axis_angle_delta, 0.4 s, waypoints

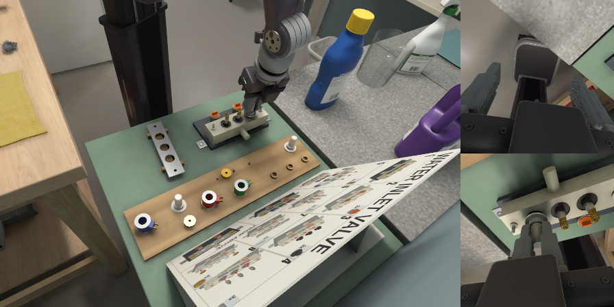R 424 -225 82, -20 16 -97, -62 -79 0, 14. L 411 49 186, 0 0 -100, 0 -100 0, 94. Base. Camera 580 -714 536, -22 57 -79, 87 49 11

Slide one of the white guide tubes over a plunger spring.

right position: 0.0 0.0 -0.1; rotation: -0.76 0.64 0.09 0.2; gripper: 0.0
left position: 0.0 0.0 0.0
base: 0.0 0.0 0.0
